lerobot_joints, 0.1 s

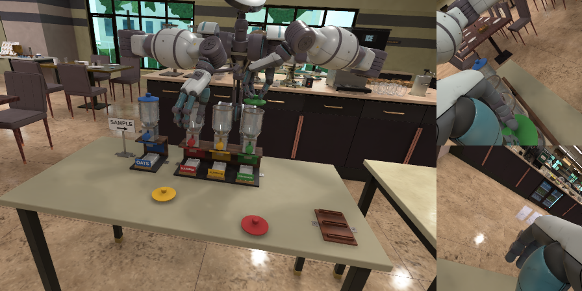R joints 111 33 -90 102 45 -91 87, 808 -81 1064, 8 -9 -99, 94 -32 11, 64, tips 22 15 153, 30 99 155, 6 100 155. L joints 105 56 -74 114 118 -72 -45, 577 123 1125, -1 -4 -100, 17 98 -5, 10, tips 22 -43 153, 31 -71 155, 6 -75 154. Torso joints 483. Base. Camera 1546 116 1316, -91 -13 -41, -16 98 6
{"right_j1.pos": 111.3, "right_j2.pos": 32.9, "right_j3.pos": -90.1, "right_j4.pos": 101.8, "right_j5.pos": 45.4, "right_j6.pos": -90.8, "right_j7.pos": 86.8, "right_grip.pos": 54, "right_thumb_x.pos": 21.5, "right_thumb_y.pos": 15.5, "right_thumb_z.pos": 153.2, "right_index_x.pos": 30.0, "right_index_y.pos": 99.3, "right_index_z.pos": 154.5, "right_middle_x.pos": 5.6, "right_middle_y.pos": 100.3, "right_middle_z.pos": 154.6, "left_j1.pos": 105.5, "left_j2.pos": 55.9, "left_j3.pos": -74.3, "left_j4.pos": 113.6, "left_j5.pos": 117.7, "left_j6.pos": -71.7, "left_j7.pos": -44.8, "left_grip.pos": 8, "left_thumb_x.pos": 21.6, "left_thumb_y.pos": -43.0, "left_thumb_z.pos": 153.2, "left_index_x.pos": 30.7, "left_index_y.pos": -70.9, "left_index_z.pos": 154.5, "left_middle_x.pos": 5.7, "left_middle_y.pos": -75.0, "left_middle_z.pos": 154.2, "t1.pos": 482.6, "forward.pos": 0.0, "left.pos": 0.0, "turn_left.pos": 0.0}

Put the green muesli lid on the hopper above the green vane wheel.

{"right_j1.pos": 111.1, "right_j2.pos": 32.5, "right_j3.pos": -90.8, "right_j4.pos": 100.8, "right_j5.pos": 44.7, "right_j6.pos": -91.5, "right_j7.pos": 88.7, "right_grip.pos": 54, "right_thumb_x.pos": 21.5, "right_thumb_y.pos": 16.1, "right_thumb_z.pos": 153.2, "right_index_x.pos": 30.0, "right_index_y.pos": 99.7, "right_index_z.pos": 154.5, "right_middle_x.pos": 5.6, "right_middle_y.pos": 100.1, "right_middle_z.pos": 154.6, "left_j1.pos": 104.6, "left_j2.pos": 55.8, "left_j3.pos": -74.5, "left_j4.pos": 114.0, "left_j5.pos": 117.0, "left_j6.pos": -70.5, "left_j7.pos": -44.9, "left_grip.pos": 0, "left_thumb_x.pos": 23.6, "left_thumb_y.pos": -59.9, "left_thumb_z.pos": 148.0, "left_index_x.pos": 29.8, "left_index_y.pos": -60.6, "left_index_z.pos": 150.8, "left_middle_x.pos": 6.3, "left_middle_y.pos": -68.0, "left_middle_z.pos": 151.4, "t1.pos": 482.5, "forward.pos": 0.0, "left.pos": 0.1, "turn_left.pos": 0.0}
